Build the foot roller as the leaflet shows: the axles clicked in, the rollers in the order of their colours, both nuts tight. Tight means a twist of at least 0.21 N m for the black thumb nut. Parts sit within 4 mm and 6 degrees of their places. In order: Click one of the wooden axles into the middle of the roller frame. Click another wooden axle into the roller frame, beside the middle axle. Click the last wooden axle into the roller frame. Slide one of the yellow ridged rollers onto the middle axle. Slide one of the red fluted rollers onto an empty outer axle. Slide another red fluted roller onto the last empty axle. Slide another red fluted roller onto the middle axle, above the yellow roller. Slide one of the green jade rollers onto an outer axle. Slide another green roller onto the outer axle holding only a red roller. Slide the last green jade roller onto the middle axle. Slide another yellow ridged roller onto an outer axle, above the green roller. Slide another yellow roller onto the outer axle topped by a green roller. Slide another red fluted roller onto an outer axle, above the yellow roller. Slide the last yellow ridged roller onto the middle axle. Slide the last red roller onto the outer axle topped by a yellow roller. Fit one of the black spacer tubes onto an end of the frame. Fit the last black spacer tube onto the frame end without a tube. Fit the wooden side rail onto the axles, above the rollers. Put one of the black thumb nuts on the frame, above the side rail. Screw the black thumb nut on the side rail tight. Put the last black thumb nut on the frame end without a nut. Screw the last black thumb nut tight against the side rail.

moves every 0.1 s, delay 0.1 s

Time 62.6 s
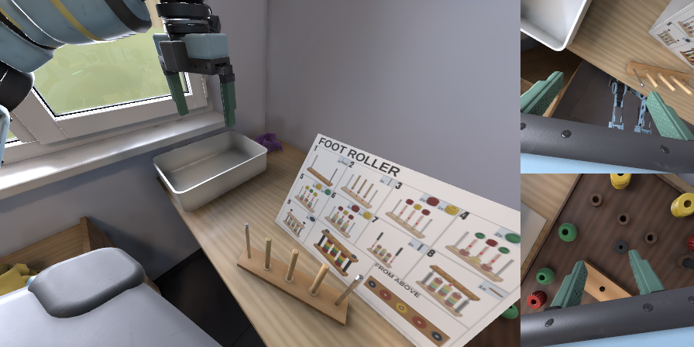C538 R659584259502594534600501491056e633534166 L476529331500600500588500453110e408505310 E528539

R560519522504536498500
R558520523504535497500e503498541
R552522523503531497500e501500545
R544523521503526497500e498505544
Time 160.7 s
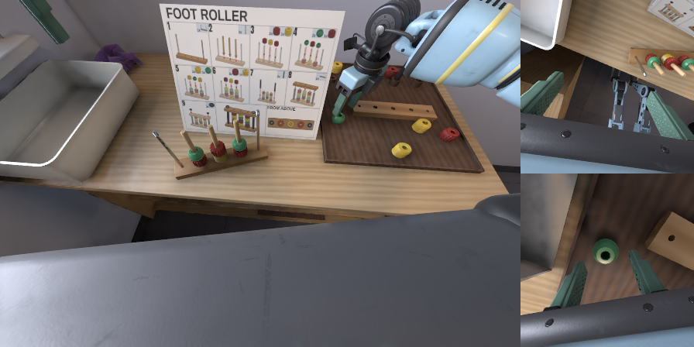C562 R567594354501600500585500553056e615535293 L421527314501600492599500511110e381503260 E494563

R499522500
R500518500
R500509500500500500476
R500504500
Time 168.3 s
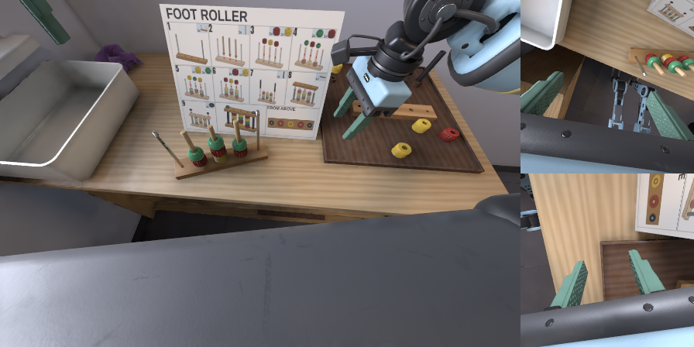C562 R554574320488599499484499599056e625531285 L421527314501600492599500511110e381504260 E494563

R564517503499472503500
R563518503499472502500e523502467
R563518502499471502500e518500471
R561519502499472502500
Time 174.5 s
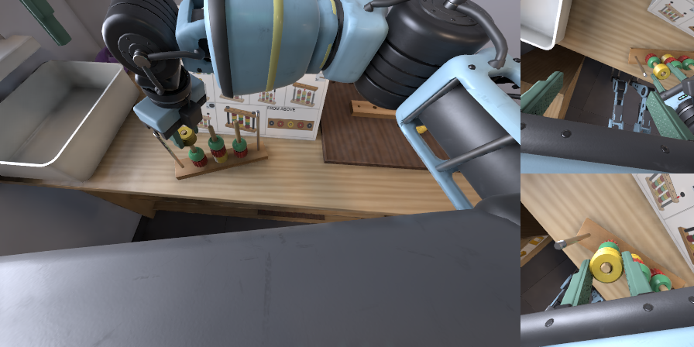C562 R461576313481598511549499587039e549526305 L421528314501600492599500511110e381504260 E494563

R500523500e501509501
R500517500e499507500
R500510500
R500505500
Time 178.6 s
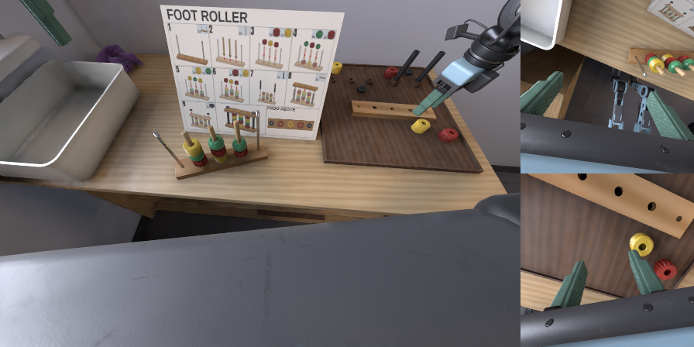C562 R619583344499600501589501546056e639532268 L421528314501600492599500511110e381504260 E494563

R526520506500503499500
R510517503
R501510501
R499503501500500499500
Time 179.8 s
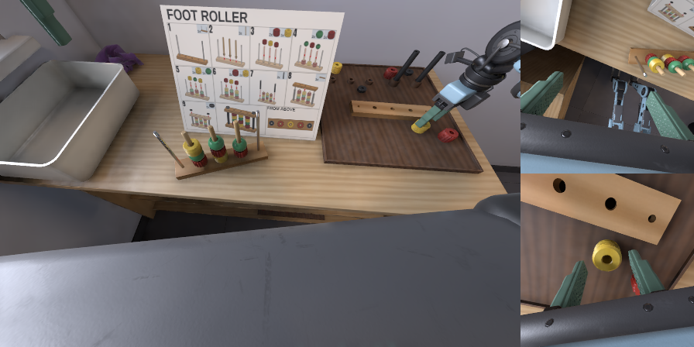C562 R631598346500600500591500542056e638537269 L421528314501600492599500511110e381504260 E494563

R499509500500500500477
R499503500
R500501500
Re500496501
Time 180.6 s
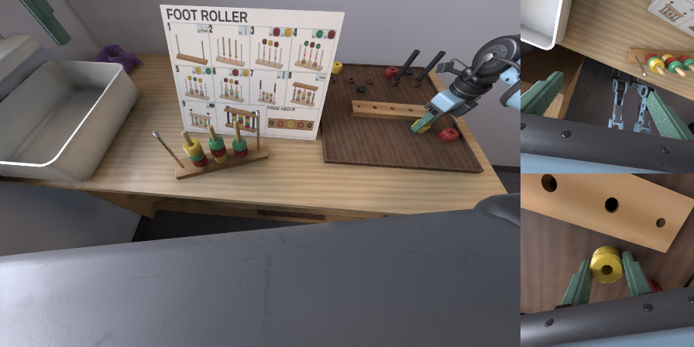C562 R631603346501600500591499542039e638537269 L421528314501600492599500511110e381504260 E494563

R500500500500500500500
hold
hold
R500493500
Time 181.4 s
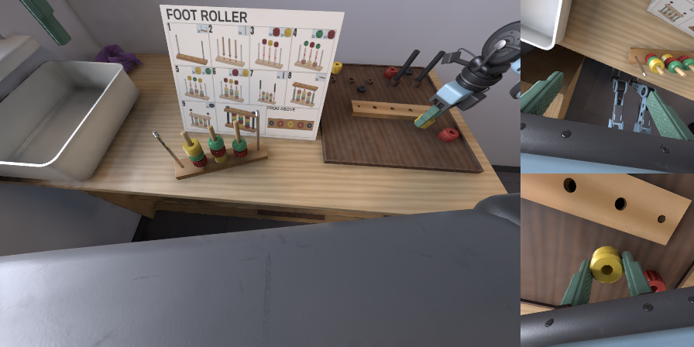C562 R627595345500600501590500543039e639536268 L421528314501600492599500511110e381504260 E494563

R447470490499495500500
R441474489499494500500
R439477489499494500500e491491514
R439479489500494500500
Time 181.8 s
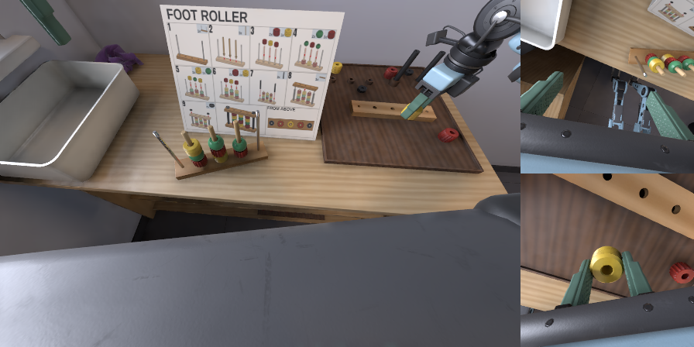C562 R604583341500600500586499550039e638533270 L421528314501600492599500511110e381504260 E494563

R438479488500494500500
R437481489499494501500
R438483489499494501500
R438483489500494500500e472489528
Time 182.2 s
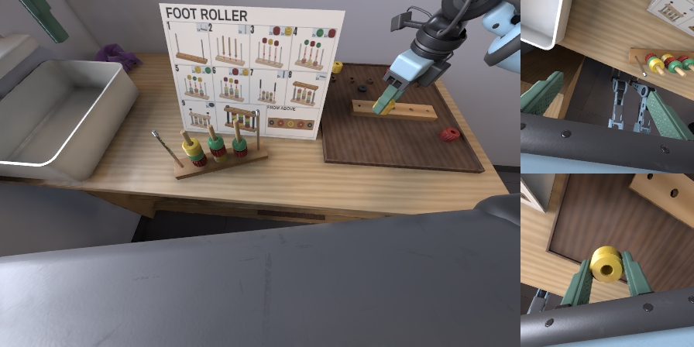C562 R577573336500600500582500558039e631529279 L421527314501600492599500511110e381503260 E494563

R438483488500493500500e469487528
R438484489500493500500e465487528
R438486489499494500500
R438485489500494501500
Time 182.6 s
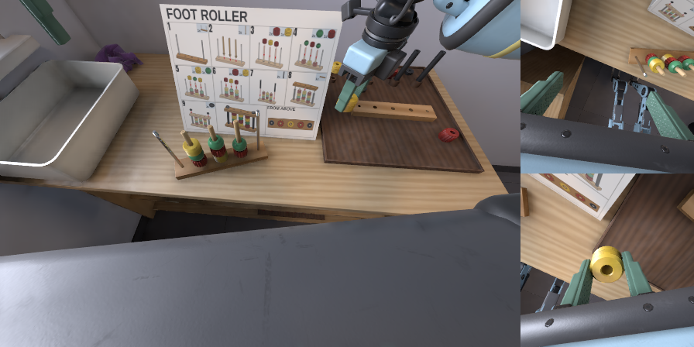C562 R550566331501600501575499566039e618524291 L421528314501600492599500511110e381504260 E494563

R437486489500494501500
R437486490500494500500
R436488489500494500500
R436491489500494500500e447488513
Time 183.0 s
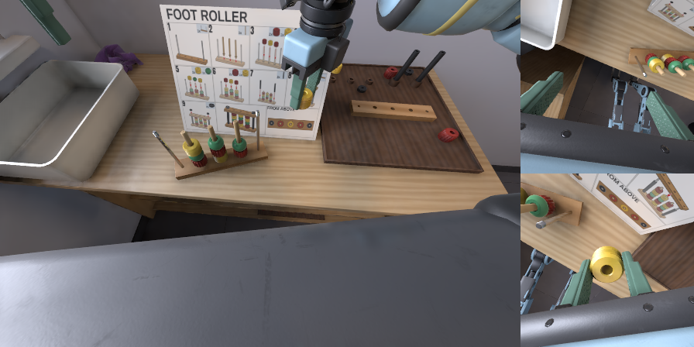C562 R522560326501600500569500572039e597520301 L421528314501600492599500511110e381504260 E494563

R437493489500494501500
R442498490500494501500
R450503492500495501500
R467510495500496500500
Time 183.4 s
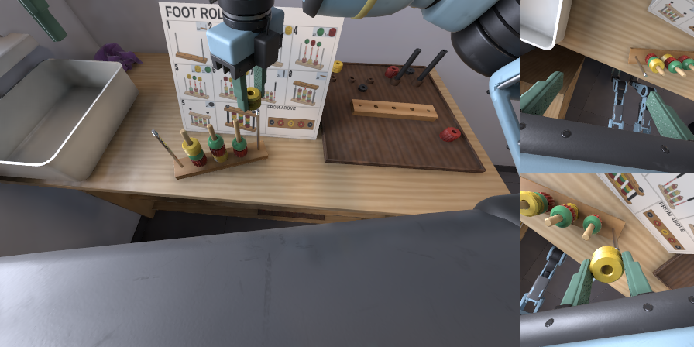C562 R496557321500600500563500578039e573515306 L421526314501600492599500511110e382503260 E494563

R484512497
R495508499
hold
hold
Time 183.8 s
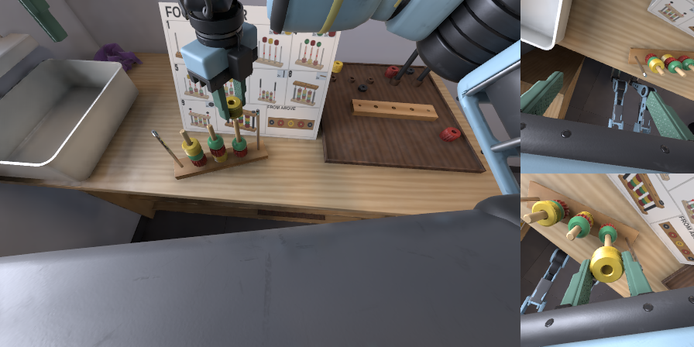C562 R489561320500600500561500579039e564517306 L421527314501600492599500511110e381503260 E494563

hold
R501506501
R501512501501500500500
R500514500
R500514500
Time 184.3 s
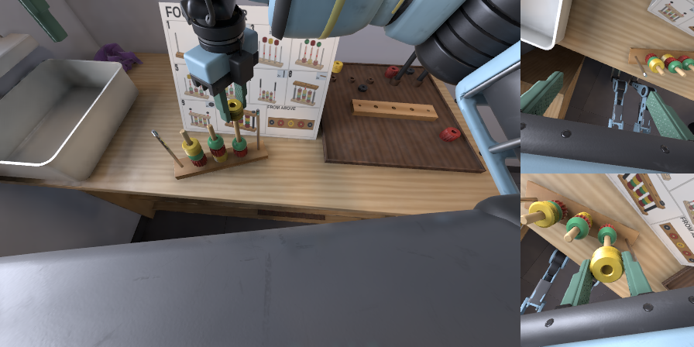C562 R489564320500600500561500580039e565518306 L421527314501600492599500511110e381503260 E494563

R500517500
R500521500
R500523500
R500524500
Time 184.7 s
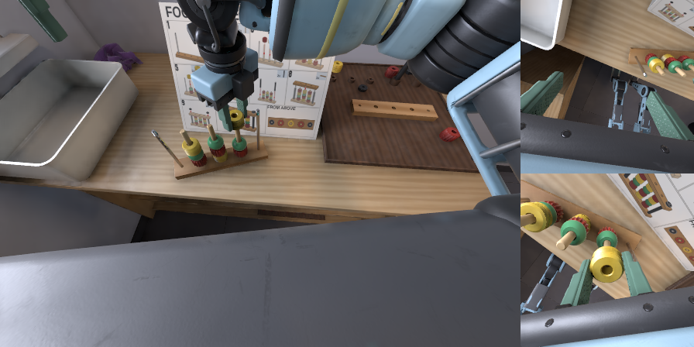C562 R489571320500600501561499580039e565522307 L421527314501600492599500511110e381503260 E494563

R500524500
R500523500
R500517500
R500510500
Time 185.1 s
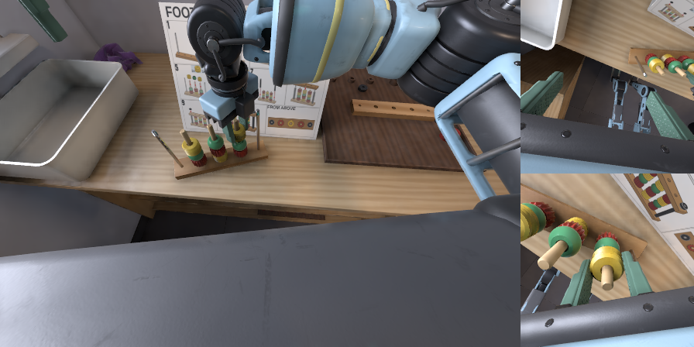C562 R489582320500600501561499580039e566528307 L421527314501600492599500511110e381503260 E494563

R500504500
hold
R500500500
hold
R500500500499500500510
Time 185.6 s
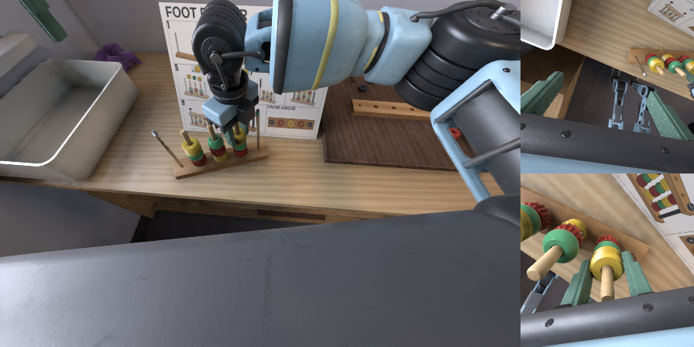C562 R489584320500600501561499580039e566529307 L421527314501600492599500511110e381503260 E494563

R500500500500500500507
R500500500500500500500
hold
R500499500
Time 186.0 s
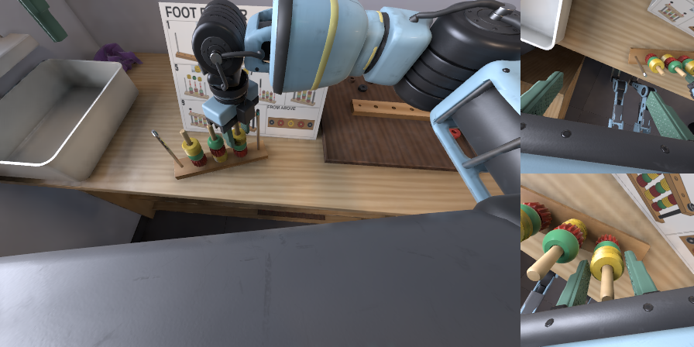C562 R489584320500600500561500580046e566530307 L421527314501600492599500511110e381503260 E494563

R500493500
R500483500
R500468500
R501456500
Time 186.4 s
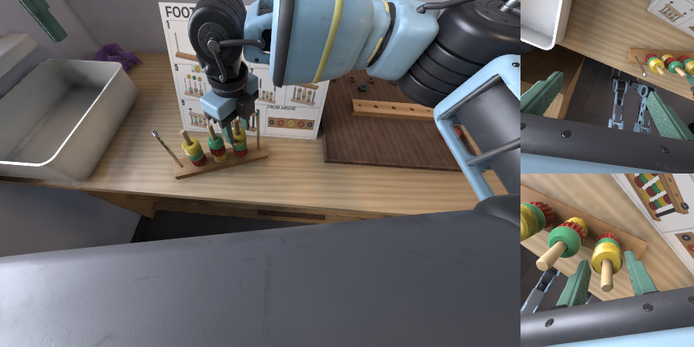C562 R489579320500600500561500580046e566528307 L421527314501600492599500511110e381503260 E494563

R504455500
R509462501500499500500
R523473503501497501500e523484497
R538484504501495501500
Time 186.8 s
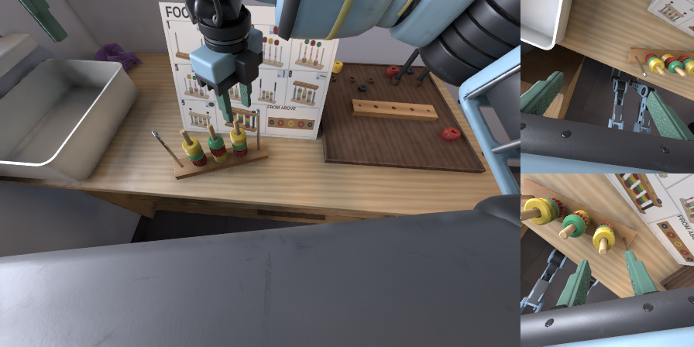C562 R492561321500600501560500580046e567519306 L421527314501600492599500511110e382503260 E494563

R551495505501494501500
R559504506501493502500
R562509506501492502500
R561511505501492502510
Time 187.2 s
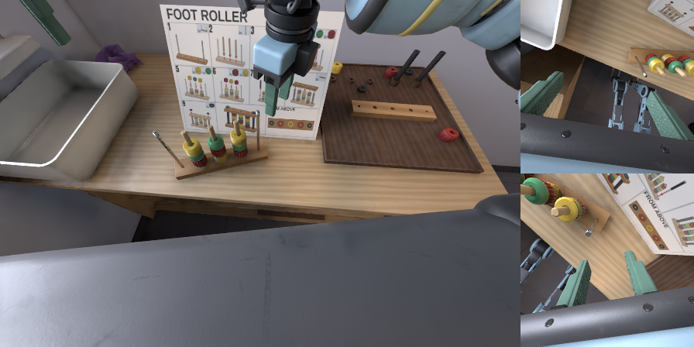C562 R515561323497600503552499586046e588519304 L421528314501600492599500511110e381504260 E494563

R561511506501492502500
R561512506500492501500e554511472
R561512506500492501500e549509469
R561512506501493502500e545509466
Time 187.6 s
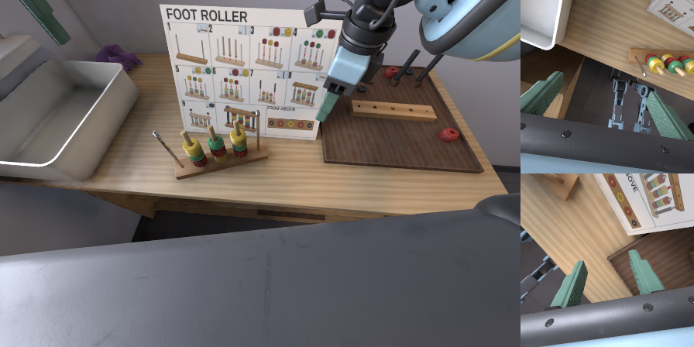C562 R542566326493600503541500591056e612525294 L421528314501600492599500511110e381504260 E494563

R561511506501493502500
R560511506501492502500
R560512506501492502500
R561512506501492502500
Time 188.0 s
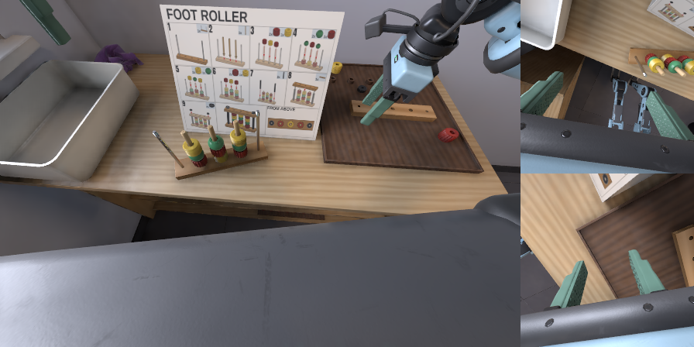C562 R569571329489599504530500595056e631530279 L421528314501600492599500511110e381504260 E494563

R561512506501492502500
R561513507500493502500
R561513507500493502500
R561513506501492502500
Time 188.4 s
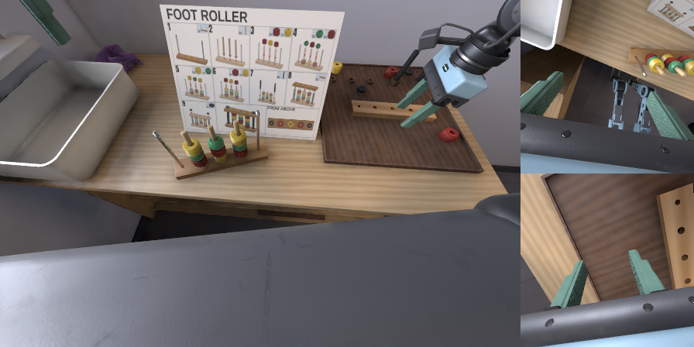C562 R596577331486599502519500598056e641533265 L421528314501600492599500511110e381504260 E494563

R561514506501492502500
R560514507501492501500
R560515507501492501500e503499494
R560516506500493502500
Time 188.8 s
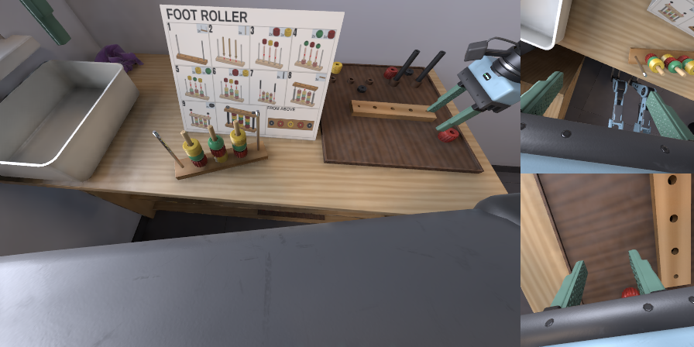C562 R622583334482598501507500600056e645534257 L421528314501600492599500511110e381504260 E494563

R557516506500493502500
R548516505500494501500
R533514504501496500500
R518511503501497500500
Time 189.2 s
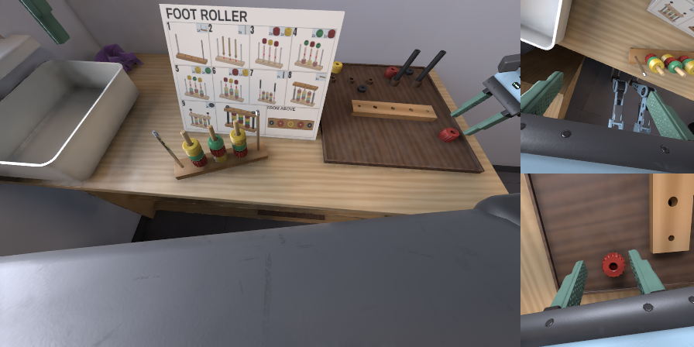C562 R645590335479598499498500600056e643535259 L421527314501600492599500511110e381503260 E494563

R507507502
hold
hold
hold
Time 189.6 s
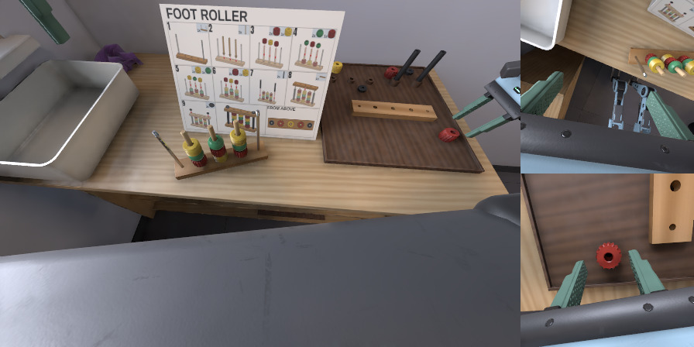C562 R648592336479598499496500600056e643536261 L421527314501600492599500511110e381504260 E494563

R499508501
R499516501
R499522500
R500522500
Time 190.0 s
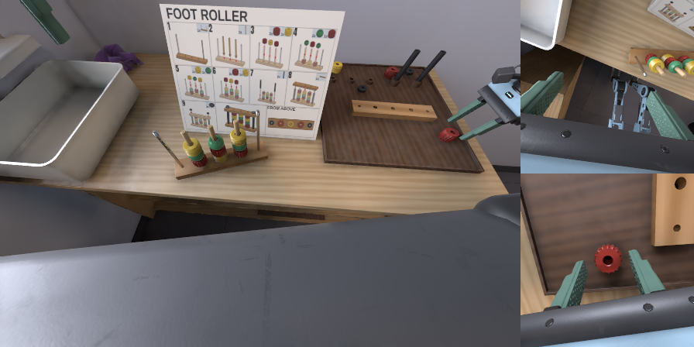C562 R648596336479598499496500600056e642537261 L421527314501600492599500511110e381504260 E494563

R500517500
R500510500500500500477
hold
hold
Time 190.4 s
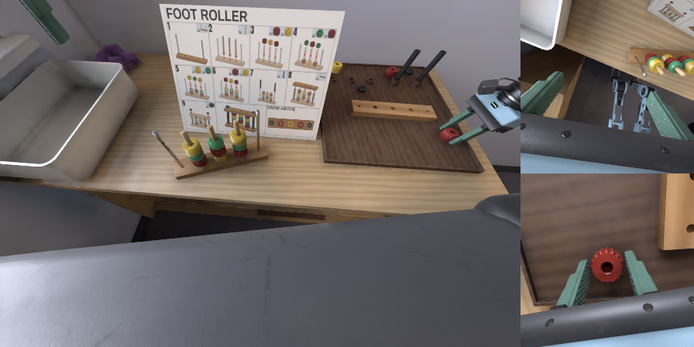C562 R648603336479598499496500600040e642539262 L421527314501600492599500511110e381504260 E494563

hold
hold
R500500500500500500493
R500500500500500500504
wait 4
R499492500
R496484500
R484476498500501500500
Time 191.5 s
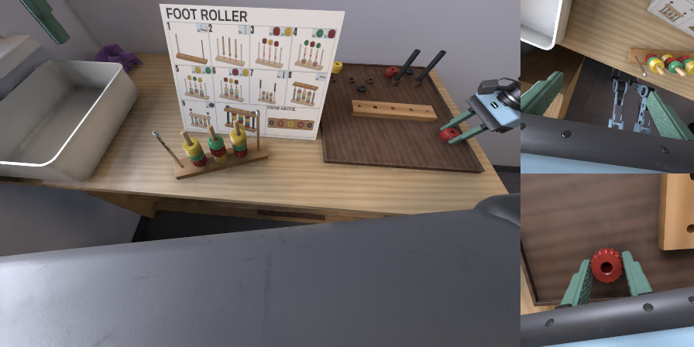C562 R648602336479598499496500600039e642539262 L421527314501600492599500511110e381503260 E494563

R469471496500503500500
R454471494500504500500
R444474492499505500500
R438477491499505501500e502493497
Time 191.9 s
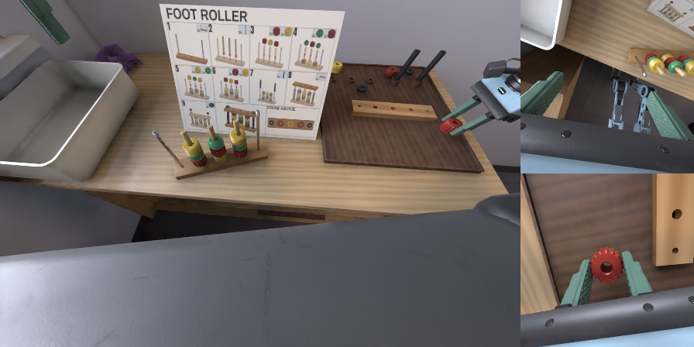C562 R636590335480598501500499600039e644536257 L421527314501600492599500511110e381503260 E494563

R437479491499505501500e500493501
R436482492500505501500e498495505
R435484492500505501500
R436484492499506501500
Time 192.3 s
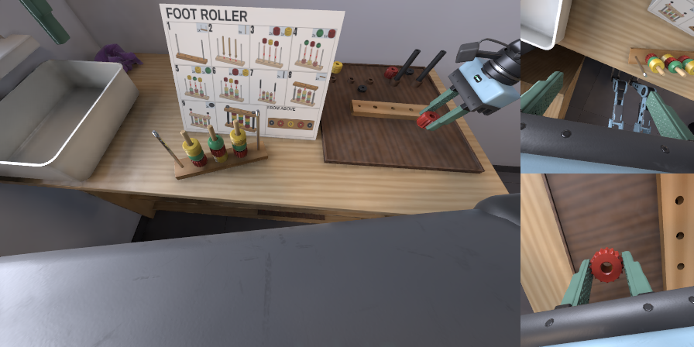C562 R609581331480598502507499600039e645533257 L421527314501600492599500511110e381503260 E494563

R436485492499506500500
R436486492499505500500
R436486492500505501500e482494530
R437486492500506501500e478491532
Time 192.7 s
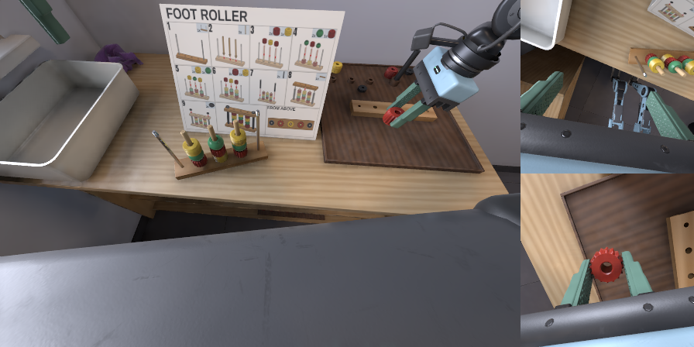C562 R581574328480598503516500599039e640532267 L421527314501600492599500511110e381503260 E494563

R437486492500506500500
R436486492500505500500
R437487492500505501500
R436486492500506501500e459487536
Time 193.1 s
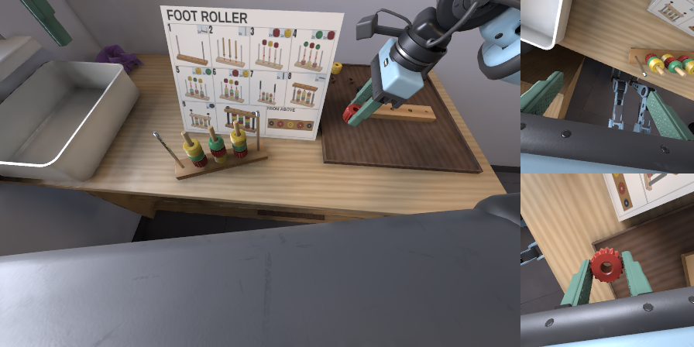C562 R553569325480598505524500597039e628530282 L421528314501600492599500511110e381504260 E494563

R437487492500506500500
R436486492500505500500
R436486493500505501500
R436487493500506501500
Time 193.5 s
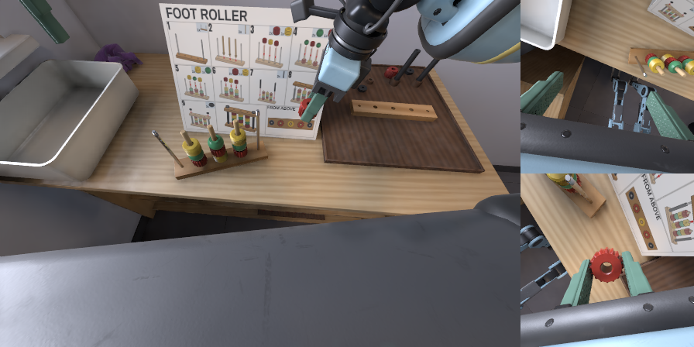C562 R525562321481598507532500595039e608524296 L421527314501600492599500511110e381503260 E494563

R436488493500506500500e442483518
R436490492500505500500
R435492492500505500500
R436495493500506501500
